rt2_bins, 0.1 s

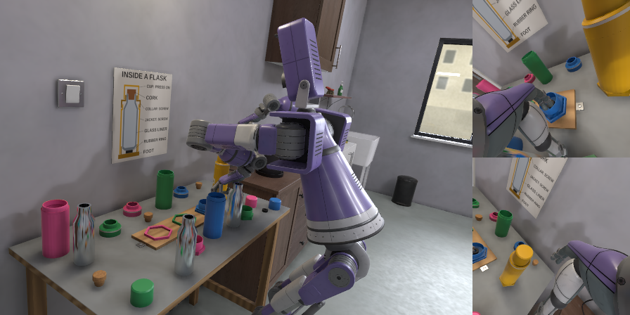R 446 -240 296, 0 0 -100, 96 29 0, 96, tips 15 -11 123, 24 105 124, 6 106 125, -10 40 66. L 369 -3 77, 1 0 -100, -86 -51 0, 77, tips 15 0 124, 23 -93 125, 6 -93 125, -10 -40 66. Base. Camera -246 1052 571, 47 -85 -24, -85 -51 13

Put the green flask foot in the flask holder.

0 128 128 128 128 128 128 0 128 128 128 128 128 128 128 128 128 128 128 128 118 121 128 128 128 115 50 128 128 128 128 128 128 128 128 128 128 128 128 128 128 128
